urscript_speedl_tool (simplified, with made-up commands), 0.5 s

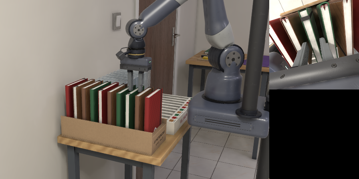R 9 344 1218, 0 100 0, -91 0 41, 28. Base. Camera 564, 0 28 96, 100 -2 0

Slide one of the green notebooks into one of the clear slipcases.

speedl(in_tool([-0.001, 0.000, 0.039, 0.01, 0.00, 0.00]), a=5)
rq_move(228)
set_base([0.000, 0.000, 0.000])
